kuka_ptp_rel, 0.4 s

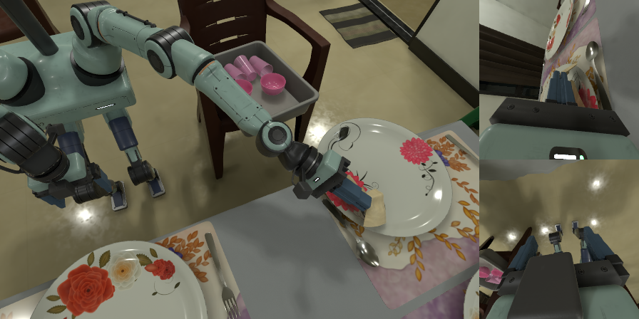R joints -47 37 -22 87 -12 57 34, 362 34 754, 0 0 -100, 0 -100 0, 94. L joints 20 53 -10 36 74 -10 28, 638 583 826, 78 57 -26, -6 -35 -94, 2. Torso joints 151. Camera 715 265 1333, -45 21 -87, 38 92 2

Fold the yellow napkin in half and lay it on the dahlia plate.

L: PTP_REL {A1 -0.30, A2 9.20, A3 6.93, A4 -16.91, A5 11.16, A6 -11.08, A7 -12.84}
L: GRIP(0.2)
